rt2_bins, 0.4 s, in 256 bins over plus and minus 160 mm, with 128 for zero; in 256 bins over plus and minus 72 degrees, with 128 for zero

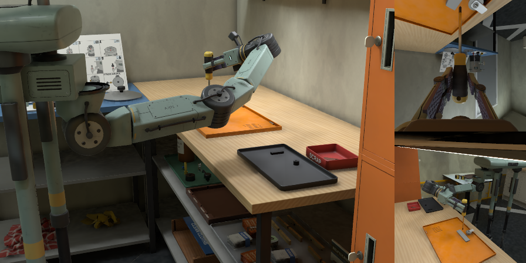R 605 553 211, -68 66 -32, -70 -72 0, 32. Base. Camera 407 -1175 482, 8 95 -29, 100 -9 -2

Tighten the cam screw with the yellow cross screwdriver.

0 104 124 123 128 128 144 252 128 128 128
